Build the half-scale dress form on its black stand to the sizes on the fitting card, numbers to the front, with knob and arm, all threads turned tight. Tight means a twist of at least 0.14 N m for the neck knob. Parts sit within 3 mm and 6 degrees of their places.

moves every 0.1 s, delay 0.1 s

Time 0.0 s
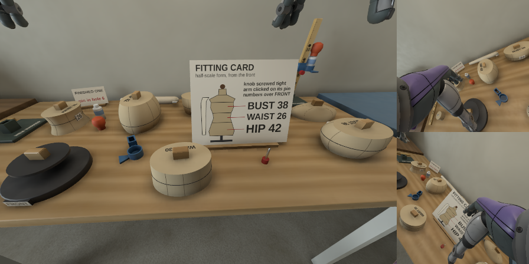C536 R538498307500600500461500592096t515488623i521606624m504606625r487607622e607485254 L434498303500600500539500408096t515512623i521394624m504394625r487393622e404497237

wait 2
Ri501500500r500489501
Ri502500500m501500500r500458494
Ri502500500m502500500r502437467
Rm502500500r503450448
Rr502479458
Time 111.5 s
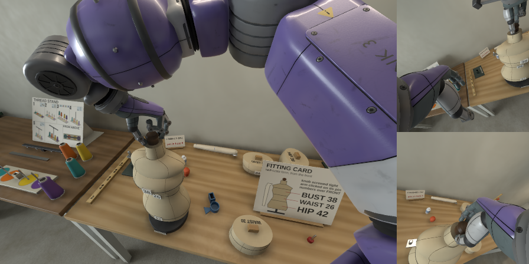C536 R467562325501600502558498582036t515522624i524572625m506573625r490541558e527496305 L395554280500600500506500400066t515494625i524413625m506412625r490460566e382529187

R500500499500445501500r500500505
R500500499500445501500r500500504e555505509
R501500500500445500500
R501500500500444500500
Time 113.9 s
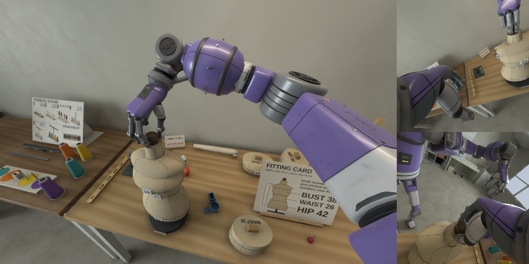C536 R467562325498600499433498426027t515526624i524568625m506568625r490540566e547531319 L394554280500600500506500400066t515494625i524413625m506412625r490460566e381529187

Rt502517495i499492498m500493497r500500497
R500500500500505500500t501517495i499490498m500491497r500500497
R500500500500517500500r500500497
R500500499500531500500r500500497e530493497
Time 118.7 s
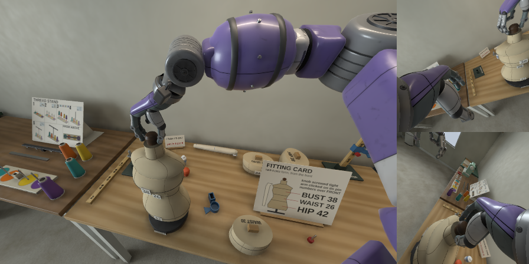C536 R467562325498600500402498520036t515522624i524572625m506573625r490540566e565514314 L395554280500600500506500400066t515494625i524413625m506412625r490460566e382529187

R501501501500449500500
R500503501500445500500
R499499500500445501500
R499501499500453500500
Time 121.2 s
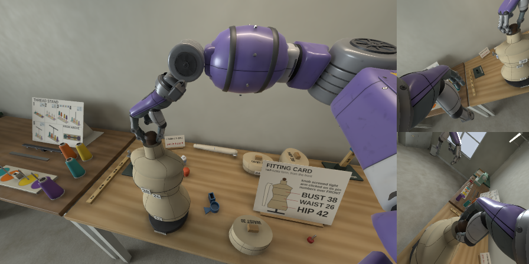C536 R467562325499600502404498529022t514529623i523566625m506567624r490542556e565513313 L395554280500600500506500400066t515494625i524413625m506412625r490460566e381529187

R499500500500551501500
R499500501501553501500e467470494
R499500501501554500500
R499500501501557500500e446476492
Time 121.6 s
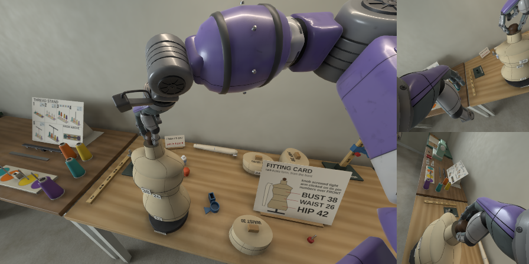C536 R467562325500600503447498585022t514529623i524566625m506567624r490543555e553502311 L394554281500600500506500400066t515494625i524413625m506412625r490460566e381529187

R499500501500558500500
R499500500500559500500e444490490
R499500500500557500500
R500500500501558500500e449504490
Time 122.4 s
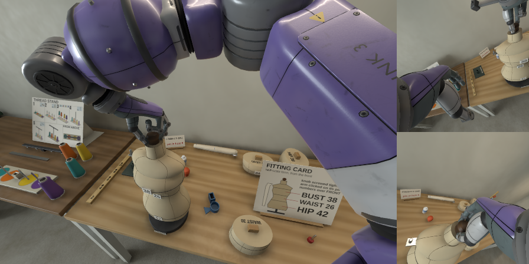C536 R467562325503600501588497547022t514529623i524566625m506567624r490543555e513500302 L395554281500600500506500400066t515494625i524413625m506412625r490460566e382529187

R500501500500546500500e476511492
R500500501501535500500e481504490
R500500500501520500500
hold
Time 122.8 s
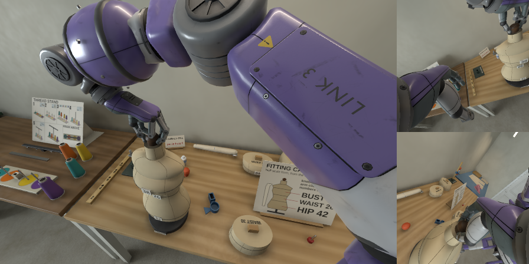C536 R467562325504600500599496489022t514529623i524566625m506567624r490543555e505503298 L395553280500600500506500400066t515494625i524413625m506412625r490460566e382529187

hold
hold
hold
Rt505528489i498487496m499486495
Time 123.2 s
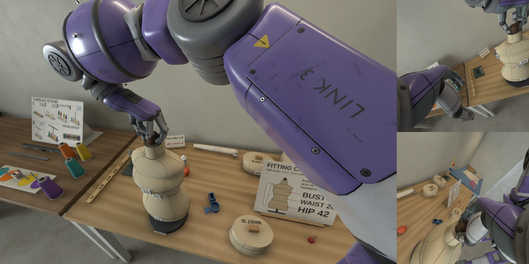C536 R467561325503600500599497487022t514529623i524566625m506567624r490543555e506503298 L395553280500600500506500400066t515494625i524413625m506412625r490460566e382529187

Rt502514496i499494498m500493498
R501501500499497500500t500499500i500501500m501500500
R501501500499486500500m500501500e507498504
R501500500500472500500t500499500i500501500m500502500e515499510
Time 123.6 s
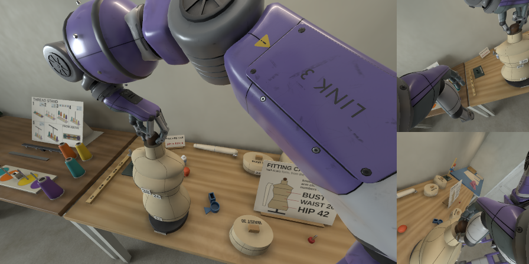C536 R467562325503600499600497495026t515526624i524567625m507568625r490543555e507503299 L395553280500600500506500400066t515494625i524413625m506412625r490460566e382529187

R500499500500459500500t500499500i500502500m500502500
R500501500500449501500t500498500i500503500m500503500e526481503
R500499499500445501500t500494500i500505500m500504500r500498504
R501499499500444500500t500495500i500503500r500497506
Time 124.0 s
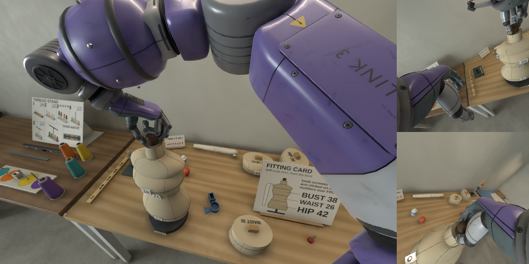C536 R467562325502600502581497558033t515524624i524571625m506572625r490542556e517497302 L395554281500600500506500400066t515494625i524413625m506412625r490460566e382529187

R501500499500444500500t500497500m500501500r500498508
R500500500499443500500r500499506
R500500499499443500500i500501501r500500504
R501500500499443501500
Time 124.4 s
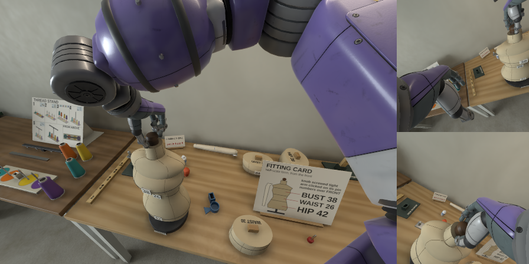C536 R467562325501600502514498599037t515521624i524572625m506573625r490540565e536495306 L394554280500600500506500400066t515494625i524413625m506412625r490460566e382529187

R501500500499443501500r500500501e558515511
R501501500500443500500
R500501500500446500500e548522506
R500501500499446500500
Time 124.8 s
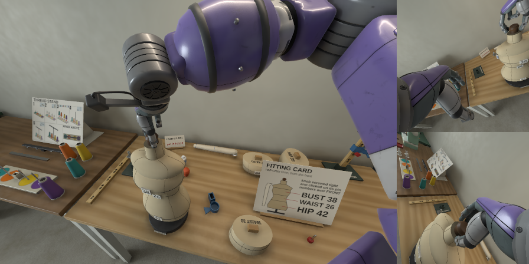C536 R467562325499600502439498579037t515521624i524573626m506573625r490540566e557502310 L395554280500600500506500400066t515494625i524413625m506412625r490460566e381529187

R500500501499449501500
R501500502499452501500
R500501502499454500500e506537511
R499501501499453500500e495548515
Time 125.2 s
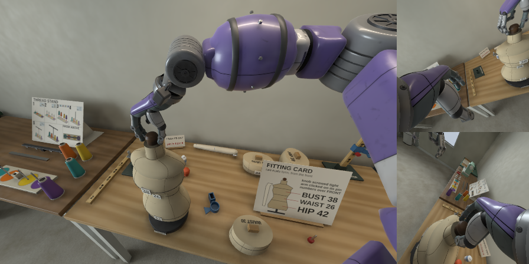C536 R467562325498600501402498522037t515521624i524573626m506573625r490540566e566514313 L395553280500600500506500400066t515494625i524413625m506412625r490460566e381529187

R500501501499450500500e483548515
R501502501499447500500
R500500500500446500500
R499501499500453500500
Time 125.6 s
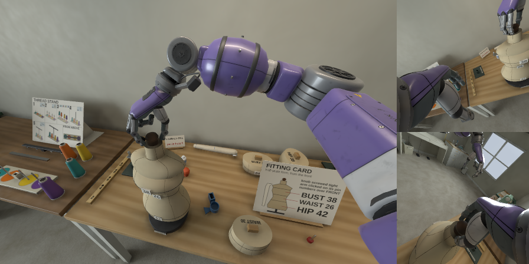C536 R467562325499600498413498451037t515521624i524573626m506573625r490540566e555530319 L394554281500600500506500400066t515494625i524413625m506412625r490460566e381529187

R499500499500463500500
R499500499500479500500
hold
hold
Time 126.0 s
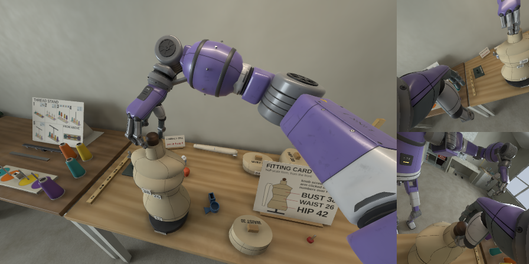C536 R467562325499600497434497425037t515521624i524573626m506573625r490540566e546532319 L394554281500600500506500400066t515494625i524413625m506412625r490460566e382529187

hold
Rt500502501i500495500m500497501
Rt500508501i500494500m500492501
Rt500510500i500494499m500490500
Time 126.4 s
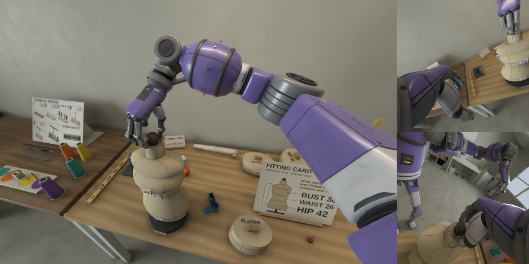C536 R467562325499600498434498425032t515523625i524569626m506570626r490540566e546532319 L394554281500600500506500400066t515494625i524413625m506412625r490460566e382529187

Rt501500500i500494500m500494500
Rt501507498i500496499m500497498
R500500500t502521494i499491498m499492496r500501498
Rt503534487i498487495m499487493r500500497
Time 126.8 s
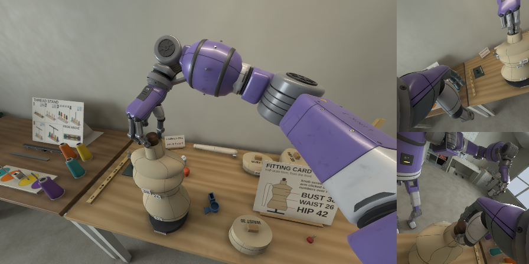C536 R467562325499600498434498425024t515526624i524565625m506565625r490540565e546532319 L394554281500600500506500400066t515494625i524413625m506412625r490460566e381529187

Rt502525492i498490497m500490496r500500497
R500500500500503500500t503522493r500500497
R500500500501514500500t503522493i498489497m500490496r500500497e514496500
R500500500501527500500t503523492r500500497
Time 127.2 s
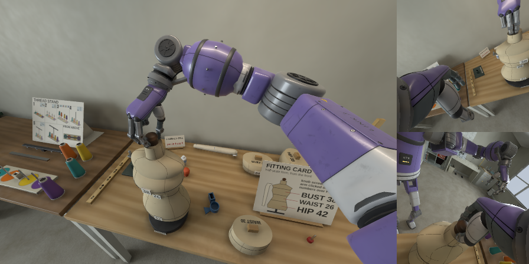C536 R467562325499600498428498430023t515527624i524566625m507565625r490540561e548531319 L394554281500600500506500400066t515494625i524413625m506412625r490460566e382529187

R500500500500539501500t503524492i498488496r500500497e536492496
R500500500500548501500m499489496r500501497
R500500500500551501500t503528490i498486495m499488495
R500500500500552501500t504531488i498484495m499486494r500501498
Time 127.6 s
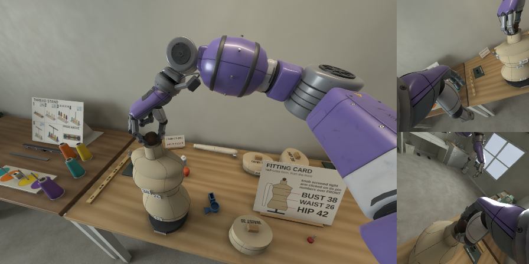C536 R467562325498600500401498486023t515528624i523566625m506565625r490541557e562526317 L394554280500600500506500400066t515494625i524413625m506412625r490460566e381529187

R499500500500550501500m500486494r500501499e512475492
R499500500500549501500
R499500500500550501500r500502499
R499500500500552501500e478478499
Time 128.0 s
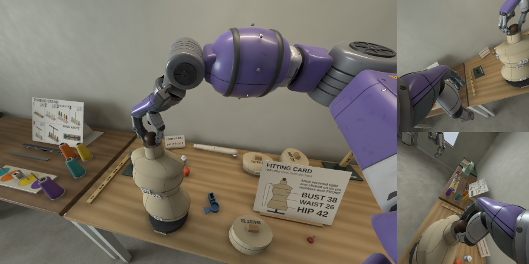C536 R467562325498600502415497553022t514528624i524565625m506565625r490542556e564517315 L394554280500600500506500400066t515494625i524413625m506412625r490460566e381529187

R499499501500547501500
R499499501500540500500
R500500501500530500500e475488499
R500500501501523500500
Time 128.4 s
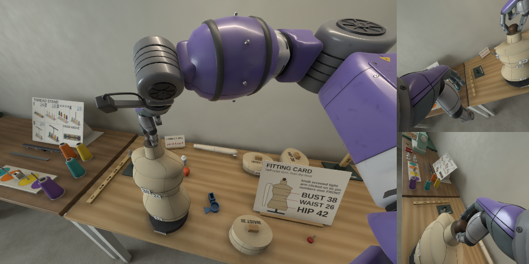C536 R467562325498600503457497590022t514528624i524565625m506565625r490544556e554510314 L395554280500600500506500400066t515494625i524413625m506412625r490460566e382529187

R500500501501520500500
R500499500500519500500
R500500500500518500500
R500500500500518499500e482492497
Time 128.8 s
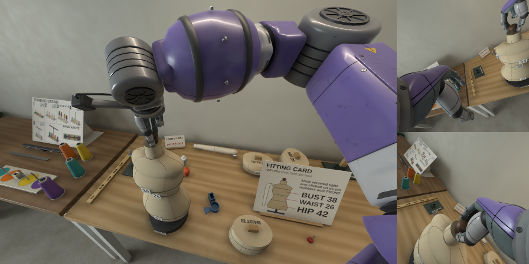C536 R467562325498600504483496598022t514528624i524565625m506565625r490544556e546508314 L395554280500600500506500400066t515494625i524413625m506412625r490460566e382529187

R500500500500518499500
R499500500500518500500
R499500501500518500500
R500500501500518500500
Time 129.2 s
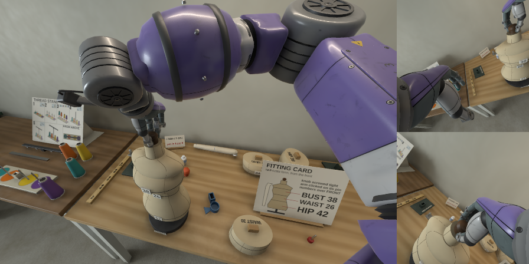C536 R467562325500600503509497600022t514528624i524565625m506565625r490544556e539506313 L395554280500600500506500400066t515494625i524413625m506412625r490460566e382529187

R500500500500518500500
R500500500500518500500e482493494
R500500500501518500500e483487491
R500499500501518500500e482485489
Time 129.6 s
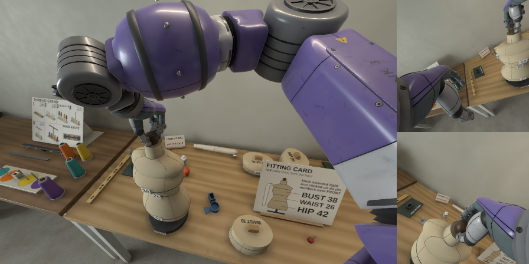C536 R467562325500600503534497594022t514528624i524565625m506565625r490544556e532503310 L395553280500600500506500400066t515494625i524413625m506412625r490460566e382529187

R500500500500518500500e483488490
R500500500500518500500
R500499500500518500500e484497494
R500500501500518500500
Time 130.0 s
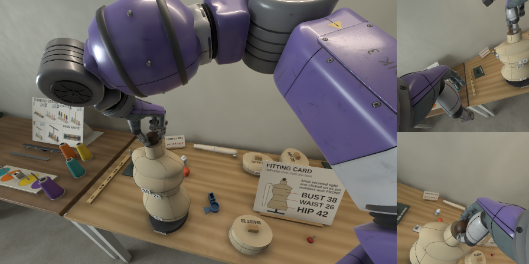C536 R467563325501600503557497582022t512528624i524565625m506565625r490544556e525501307 L394554281500600500506500400066t515494625i524413625m506412625r490460566e382529187

R500500501500519500500e484497493
R500500500500518500500t508530489m499486494e485494491
R501499500500514500500t510529489i498486495
R501500500500510500500
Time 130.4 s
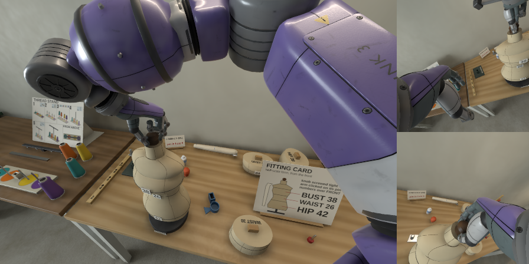C536 R467562325502600503574497567022t509528624i524564625m506566625r490544556e520499304 L395554280500600500506500400066t515494625i524413625m506412625r490460566e382529187

R501500500500508500500
R500500500500507500500t512529489
R500500500500506500500e495497496
R500500500500506499500
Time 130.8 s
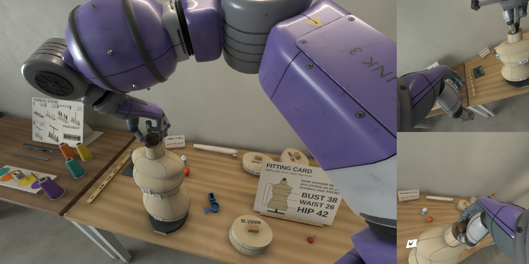C536 R467562325502600503580497559022t511528624i524563625m506567625r490544556e518500304 L395554280500600500506500400066t515494625i524413625m506412625r490460566e382529187

R500500500500500500500
Rt512529488m499484493
hold
hold
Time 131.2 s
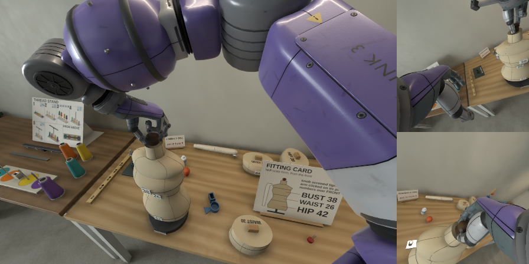C536 R467562325502600502580497560021t513528624i524563625m506566625r490544556e518499303 L394554280500600500506500400066t515494625i524413625m506412625r490460566e381529187

hold
Rt510527490m500485494
Rt505514496i498494498m500493497
R500500500500501500500t499500500i500501500m499500500
R500499500t499499500m499501500
R500497500t500499500i500502500m500501500
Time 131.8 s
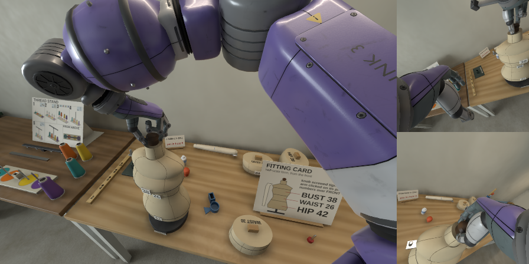C536 R467562325502600503580497559025t513526624i524564625m506568625r490544556e518499303 L394554280500600500506500400066t515494625i524413625m506412625r490460566e382529187

R500488500t500499500i500502500m500502500
R501480500t500498500i500503500m500503500e502484490
R504474500t501491500i500509500m500509500r500498504e504481489
R509473502t502486500i500513501m500512500r500499505e510483492
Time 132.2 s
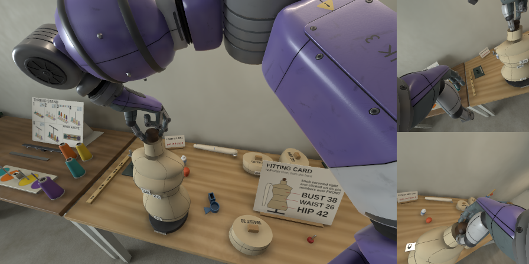C536 R467555325502600503581497559033t513523624i524569625m506573626r490543556e519494300 L394554281500600500506500400066t515494625i524413625m506412625r490460566e382529187

R524478507r500499505
R540485513t501495500m500503499r500499505
R552490516i499502500r500499505
R554492516m500499500r500498504
